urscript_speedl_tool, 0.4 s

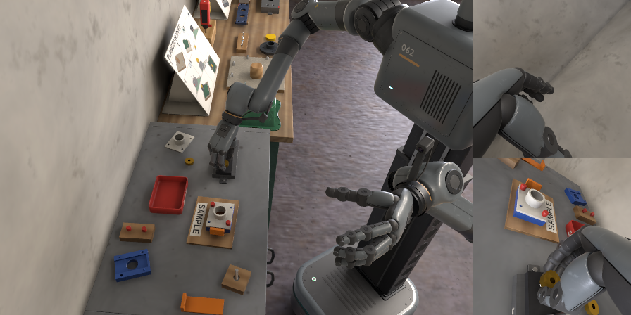R -25 933 894, 0 100 1, -57 0 -82, 21, tips 17 27 123, 25 64 124, 6 66 124, -13 42 57. L 172 534 390, -100 7 4, 5 13 99, 96, tips 17 13 122, 29 -106 123, 6 -107 125, -18 -107 121. Base. Camera 1890, 1 71 70, 100 -1 0

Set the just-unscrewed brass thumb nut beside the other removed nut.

speedl(in_tool([-0.001, 0.000, -0.045, 0.00, 0.00, 0.00]), a=5) # right
rq_move(238) # right
set_thumb([0.000, 0.000, 0.000]) # right
set_index([0.000, 0.000, 0.000]) # right
set_middle([0.000, 0.000, 0.000]) # right
set_ring([0.000, 0.003, -0.004]) # right
speedl(in_tool([0.000, 0.000, 0.000, 0.00, 0.00, 0.00]), a=5) # left
rq_move(0) # left
set_thumb([0.000, 0.000, 0.000]) # left
set_index([0.000, 0.000, 0.000]) # left
set_middle([0.000, 0.000, 0.000]) # left
set_ring([0.000, 0.000, 0.000]) # left
set_base([0.000, 0.000, 0.000])
